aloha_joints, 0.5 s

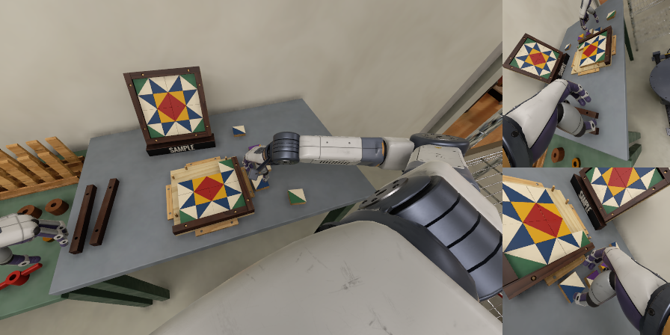R joints 14 68 -38 128 32 -63 45, 437 -291 868, -3 -8 -100, 99 17 -4, 61, tips 15 9 125, 24 85 125, 6 85 126, -10 40 66, -21 39 59. L joints 65 70 -72 106 107 -60 -49, 479 270 961, 0 1 -100, -26 97 1, 38, tips 15 -20 125, 24 -74 125, 6 -73 125, -10 -40 66, -21 -39 59. Torso joints 729. Base. Head -35 52. Camera 111 -42 1433, 50 -35 -79, -57 -82 0
[1.134, 1.226, -1.259, 1.846, 1.870, -1.049, -0.848, 0.40, 0.015, -0.020, 0.125, 0.024, -0.074, 0.125, 0.006, -0.073, 0.125, -0.010, -0.040, 0.066, -0.021, -0.039, 0.059, 0.248, 1.191, -0.668, 2.230, 0.561, -1.093, 0.792, 0.64, 0.015, 0.009, 0.125, 0.024, 0.085, 0.125, 0.006, 0.085, 0.126, -0.010, 0.040, 0.066, -0.021, 0.039, 0.059, 0.729, 0.000, 0.000, 0.000, -0.603, 0.915]

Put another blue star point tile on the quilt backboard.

[1.135, 1.226, -1.259, 1.846, 1.869, -1.049, -0.848, 0.40, 0.015, -0.020, 0.125, 0.024, -0.074, 0.125, 0.006, -0.073, 0.125, -0.010, -0.040, 0.066, -0.021, -0.039, 0.060, 0.142, 1.097, -0.651, 2.246, 0.302, -1.266, 1.212, 0.64, 0.015, 0.009, 0.125, 0.024, 0.085, 0.125, 0.006, 0.085, 0.126, -0.010, 0.040, 0.066, -0.022, 0.039, 0.059, 0.729, 0.000, 0.000, 0.000, -0.601, 0.916]
